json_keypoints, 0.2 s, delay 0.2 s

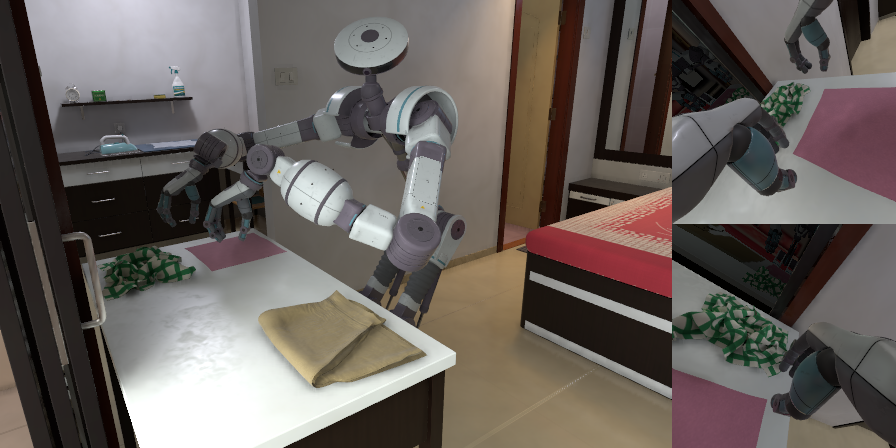R 767 -195 964, 3 1 -100, 99 -11 3, 41, tips 21 28 153, 30 89 155, 6 89 155. L 700 72 970, 3 -3 -100, -79 62 -4, 40, tips 21 -28 153, 30 -88 155, 6 -89 155. Base. Camera 1135 1309 1394, -51 -80 -30, -84 55 -3
{"right": {"points": [762.9, -196.2, 1084.3, 736.7, -191.3, 963.4, 797.2, -197.9, 965.4], "thumb": [21.4, 27.6, 153.2], "index": [29.7, 88.9, 154.8], "middle": [5.7, 88.9, 154.6]}, "left": {"points": [696.5, 75.5, 1089.8, 676.4, 90.9, 968.8, 723.5, 54.0, 971.1], "thumb": [21.5, -28.4, 153.1], "index": [29.6, -88.1, 154.5], "middle": [5.9, -89.2, 154.5]}, "base": [0.0, 0.0, 0.000]}

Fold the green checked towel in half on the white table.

{"right": {"points": [793.9, -200.0, 1077.2, 769.2, -188.9, 956.7, 823.1, -210.6, 957.7], "thumb": [21.4, 29.5, 152.9], "index": [29.7, 86.5, 154.6], "middle": [5.7, 88.3, 154.5]}, "left": {"points": [743.6, 58.8, 1079.1, 725.9, 74.8, 958.5, 765.1, 38.2, 959.9], "thumb": [21.5, -31.7, 152.5], "index": [29.6, -85.9, 154.0], "middle": [5.9, -86.8, 154.0]}, "base": [0.0, -0.1, 0.000]}
